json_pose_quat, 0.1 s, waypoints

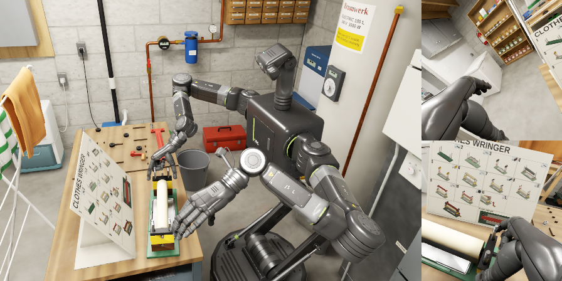R 478 -95 102, 12 42 -90, 96 -27 0, 61, tips 15 -5 124, 15 99 125, 7 43 70, -10 42 60, -21 39 55. L 496 330 272, 34 7 -94, -92 -18 -34, 96, tips 15 12 123, 21 -106 124, 4 -106 125, -13 -107 122, -28 -104 102. Base. Camera 682 844 881, -34 -77 -54, -92 38 3
{"right": {"position": [0.478, -0.095, 0.102], "rotation": [0.135, -0.777, -0.588, -0.180], "gripper": 0.061, "thumb": [0.015, -0.005, 0.124], "index": [0.015, 0.099, 0.125], "middle": [0.007, 0.043, 0.070], "ring": [-0.010, 0.042, 0.060], "little": [-0.021, 0.039, 0.055]}, "left": {"position": [0.496, 0.330, 0.272], "rotation": [0.135, -0.761, 0.625, -0.111], "gripper": 0.096, "thumb": [0.015, 0.012, 0.123], "index": [0.021, -0.106, 0.124], "middle": [0.004, -0.106, 0.125], "ring": [-0.013, -0.107, 0.122], "little": [-0.028, -0.104, 0.102]}, "base": [0.000, 0.000, 0.000]}

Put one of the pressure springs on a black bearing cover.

{"right": {"position": [0.478, -0.095, 0.109], "rotation": [0.135, -0.776, -0.588, -0.181], "gripper": 0.060, "index": [0.015, 0.098, 0.125], "middle": [0.007, 0.044, 0.074], "ring": [-0.010, 0.039, 0.063], "little": [-0.022, 0.039, 0.055]}, "base": [0.000, -0.001, 0.000]}
